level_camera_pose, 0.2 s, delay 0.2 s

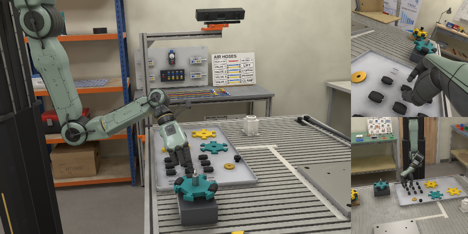R 30 474 934, 31 95 3, 10 0 -100, 15, tips 19 32 148, 20 81 150, 8 53 89, -13 48 80. Base. Camera 517, -1 30 95, 100 4 0
R508619484531595503510500400015t500500500i500500500m500500500r500500500 B500500500

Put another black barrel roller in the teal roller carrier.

R508623484531595503510500400016
